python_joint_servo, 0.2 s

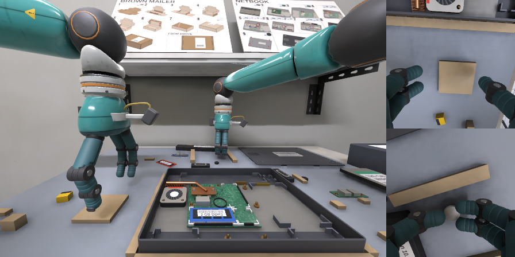R joints 112 37 -86 54 98 -81 -125, 649 -105 821, 0 1 -100, -97 25 0, 11, tips 0 -15 129, 12 14 131, -12 13 131. L joints 107 67 -78 126 -88 83 -97, 404 142 853, 0 0 -100, -100 -1 0, 72, tips 0 45 145, 12 -44 146, -12 -43 146. Torso joints 393. Base. Head 0 8. Camera 190 0 979, 99 0 -14, 0 -100 0
right.servo_j([1.957, 0.640, -1.501, 0.935, 1.719, -1.413, -2.182])
right.gripper.move(0.011)
right.move_thumb(0.000, -0.015, 0.129)
right.move_index(0.012, 0.014, 0.131)
right.move_middle(-0.012, 0.013, 0.131)
left.servo_j([1.870, 1.170, -1.361, 2.203, -1.536, 1.443, -1.685])
left.gripper.move(0.072)
left.move_thumb(0.000, 0.045, 0.145)
left.move_index(0.012, -0.044, 0.146)
left.move_middle(-0.012, -0.043, 0.146)
torso.move(0.393)
base.move(0.000, 0.000, 0.000)
head.move(-0.002, 0.138)

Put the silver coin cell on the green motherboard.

right.servo_j([1.975, 0.652, -1.488, 0.941, 1.723, -1.440, -2.181])
right.gripper.move(0.000)
right.move_thumb(0.000, -0.010, 0.127)
right.move_index(0.012, 0.010, 0.129)
right.move_middle(-0.012, 0.009, 0.129)
left.servo_j([1.869, 1.169, -1.362, 2.202, -1.537, 1.443, -1.685])
left.move_middle(-0.012, -0.044, 0.146)
